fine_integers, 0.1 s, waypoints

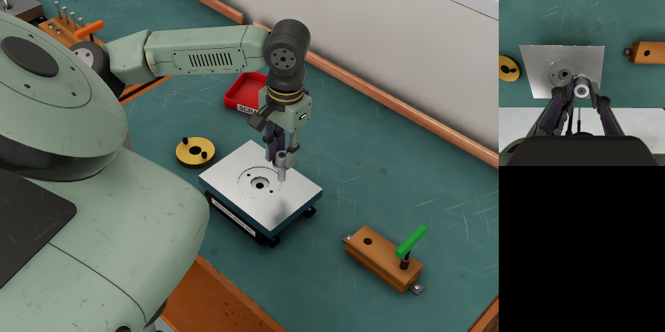R 594 -77 179, 0 0 -100, -25 -97 1, 26. Base. Camera -151 -450 1006, 60 36 -72, 51 -86 -1
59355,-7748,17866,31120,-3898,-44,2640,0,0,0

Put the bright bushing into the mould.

59896,-5143,17855,31146,-3872,157,33,19,-41,2
